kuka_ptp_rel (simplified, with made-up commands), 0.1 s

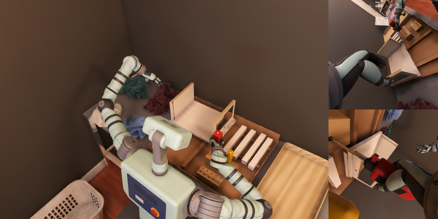R joints 51 43 -49 131 19 -66 -1, 515 -29 216, 96 -4 -28, 6 100 5, 12, tips 11 22 105, 19 52 101, 4 42 97. L joints 70 94 -28 75 160 -108 -29, 501 439 401, 26 0 -97, -33 94 -9, 40, tips 13 -13 105, 18 -65 105, 4 -65 105. Torso joints 200. Base. Camera -336 -485 1373, 50 52 -69, 65 -75 -9

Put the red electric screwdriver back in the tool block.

R: PTP_REL {A1 -0.35, A2 -0.04, A3 -0.14, A4 -0.15, A5 -0.55, A6 0.39, A7 -0.07}
R: GRIP(0.0)
L: GRIP(39.6)
